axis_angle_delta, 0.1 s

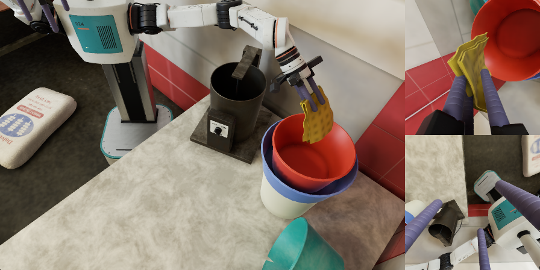R 432 8 726, 0 0 -100, 0 -100 0, 116. L 658 823 578, 55 54 -64, -45 -45 -77, 31. Camera 1235 489 1221, -58 -1 -81, -1 100 0

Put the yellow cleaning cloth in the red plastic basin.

right position: 0.1 0.0 0.0
left position: 1.4 1.0 -4.0; rotation: -0.71 0.70 0.00 5.7; gripper: 1.5
